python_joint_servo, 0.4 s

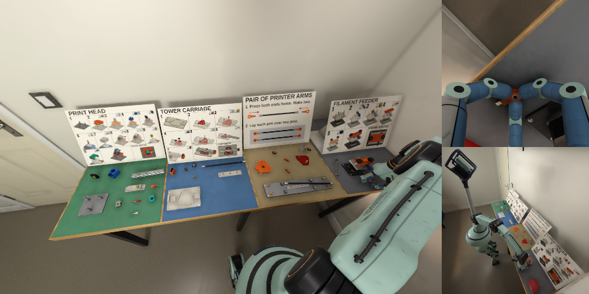R joints 63 65 55 7 57 -85, 287 -600 -1, 1 0 -100, 95 32 0, 11, tips 0 -14 132, 12 7 132, -12 7 132. Torso joints 300. Base. Head -8 50. Camera 47 200 696, 64 -9 -77, -14 -99 0
arm.servo_j([1.099, 1.126, 0.969, 0.117, 0.994, -1.486])
arm.gripper.move(0.011)
arm.move_thumb(0.000, -0.014, 0.132)
arm.move_index(0.012, 0.007, 0.132)
arm.move_middle(-0.012, 0.007, 0.132)
torso.move(0.300)
base.move(0.000, 0.000, 0.000)
head.move(-0.138, 0.873)

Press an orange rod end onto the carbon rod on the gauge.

arm.servo_j([1.105, 1.003, 1.034, 0.117, 1.041, -1.302])
arm.gripper.move(0.008)
arm.move_thumb(0.000, -0.013, 0.132)
arm.move_index(0.010, 0.006, 0.131)
arm.move_middle(-0.010, 0.006, 0.131)
head.move(-0.135, 0.874)
